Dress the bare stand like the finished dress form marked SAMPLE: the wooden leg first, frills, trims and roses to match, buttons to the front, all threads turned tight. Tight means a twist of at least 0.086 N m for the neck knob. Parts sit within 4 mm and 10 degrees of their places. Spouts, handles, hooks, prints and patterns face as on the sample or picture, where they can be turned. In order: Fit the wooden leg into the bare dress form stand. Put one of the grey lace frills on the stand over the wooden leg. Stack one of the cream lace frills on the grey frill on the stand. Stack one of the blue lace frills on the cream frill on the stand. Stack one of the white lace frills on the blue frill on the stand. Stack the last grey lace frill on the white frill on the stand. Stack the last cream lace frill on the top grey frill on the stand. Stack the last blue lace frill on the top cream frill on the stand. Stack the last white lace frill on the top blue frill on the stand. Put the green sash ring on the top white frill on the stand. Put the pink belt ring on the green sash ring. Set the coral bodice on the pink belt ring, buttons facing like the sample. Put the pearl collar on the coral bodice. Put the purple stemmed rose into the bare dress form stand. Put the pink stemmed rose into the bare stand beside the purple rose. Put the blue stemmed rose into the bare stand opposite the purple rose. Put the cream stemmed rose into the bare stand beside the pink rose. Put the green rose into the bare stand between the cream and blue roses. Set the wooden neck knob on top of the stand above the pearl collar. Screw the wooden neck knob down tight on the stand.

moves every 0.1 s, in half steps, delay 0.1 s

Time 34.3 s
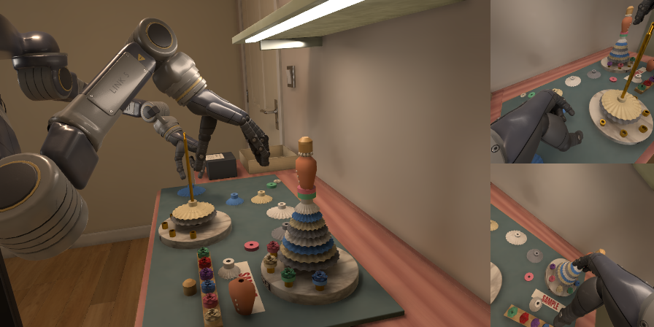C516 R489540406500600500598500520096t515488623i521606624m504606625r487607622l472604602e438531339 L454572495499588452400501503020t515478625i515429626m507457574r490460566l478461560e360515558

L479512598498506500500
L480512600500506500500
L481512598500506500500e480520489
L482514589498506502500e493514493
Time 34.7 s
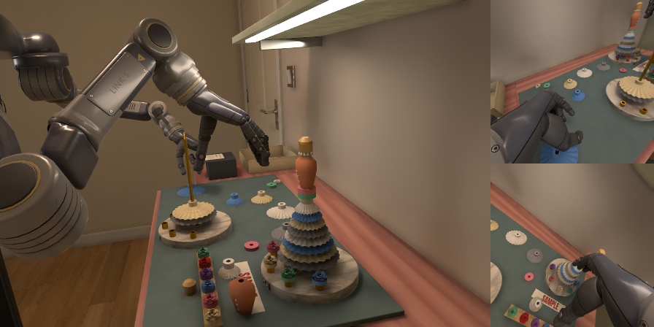C516 R489540406500600500598500520096t515488623i521606624m504606625r487607622l472604602e438531339 L449575517497587451400501507020t515478625i515429626m507457574r490460566l478461560e348520555

L483518577e499516494
L487522550500504500500e503516495
L491526519e506514497
L494520501
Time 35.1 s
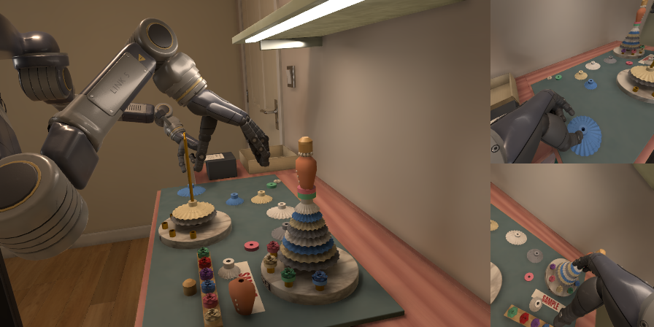C516 R489540406500600500598500520096t515488623i521606624m504606625r487607622l472604602e438531339 L446579534495587450400500510020t515478625i515429626m507457574r490460566l478461560e347524553

L498508498
hold
hold
L499500496
L498510488
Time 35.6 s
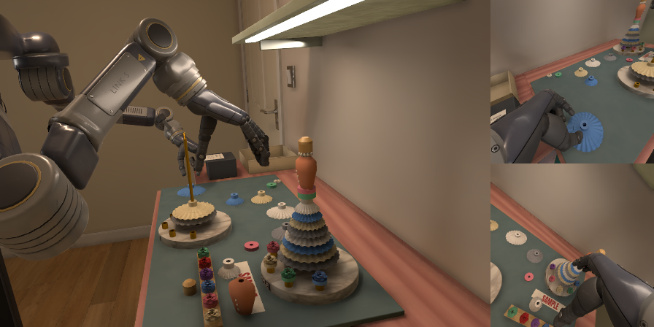C516 R489540406500600500598500520096t515488623i521606624m504606625r487607622l472604602e438531339 L446582535495587450401500510020t515478625i515429626m507457574r490460566l478461560e347525553

L497522482
L497528480
L497528482
L498522484
